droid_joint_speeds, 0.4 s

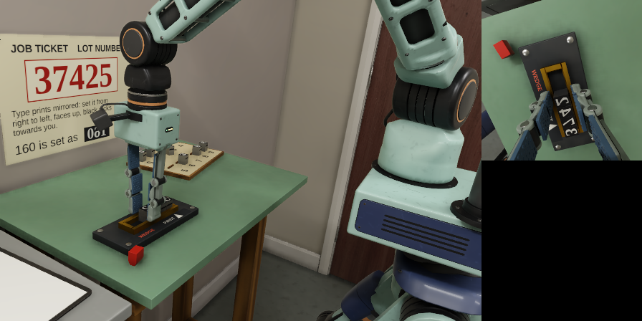R joints -72 47 -53 104 47 53 89, 437 271 49, 1 0 -100, 100 -2 1, 31. Torso joints 367. Base. Camera 8 758 377, 42 -84 -33, -87 -48 10

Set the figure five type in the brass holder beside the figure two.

[-0.03, -0.06, -0.05, -0.01, -0.07, 0.06, 0.04, 0.77, 0.000, 0.000, 0.000, 0.000]
